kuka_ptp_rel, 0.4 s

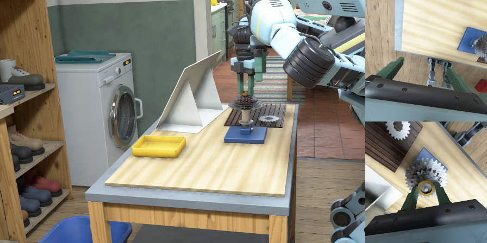R joints 141 15 -99 96 -71 85 26, 471 -19 198, 0 -1 -100, -79 61 0, 41. L joints 148 60 -80 117 120 -112 65, 383 283 330, -1 0 -100, 0 -100 0, 110. Torso joints 363. Base. Camera 232 1712 640, 26 -92 -30, -96 -26 -5

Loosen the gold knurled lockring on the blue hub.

R: PTP_REL {A1 -3.93, A2 0.81, A3 4.53, A4 0.24, A5 -2.97, A6 3.20, A7 -45.77}
R: GRIP(31.6)
L: PTP_REL {A1 -0.23, A2 0.13, A3 -0.11, A4 0.24, A5 -0.14, A6 0.20, A7 -0.01}
SET_torso({t1 1.8})
